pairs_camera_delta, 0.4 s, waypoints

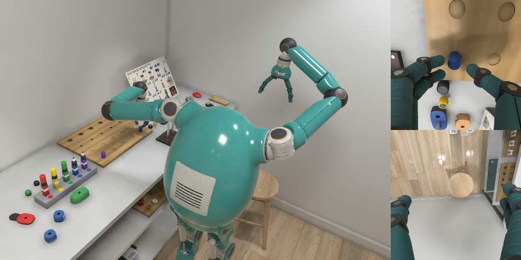R 379 -169 1539, -10 83 55, -85 -36 39, 126, tips 0 -75 146, 12 74 147, -12 74 147. L -324 -37 1919, -9 84 54, -86 -34 38, 30, tips 0 24 145, 12 -24 146, -12 -23 147. Base. Camera 1896, 9 -83 -55

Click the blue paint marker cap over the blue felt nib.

R: position x=+0 y=+0 z=+0 | L: position x=-2 y=+21 z=+15 rotation rx=+0.1 ry=+0.0 rz=+0.0 grip=-1 thumb thumb_x=+0 thumb_y=-1 thumb_z=+0 index index_x=+0 index_y=+0 index_z=+0 middle middle_x=+0 middle_y=+0 middle_z=+0 | base forward=+0 left=+0 turn_left=+0.0
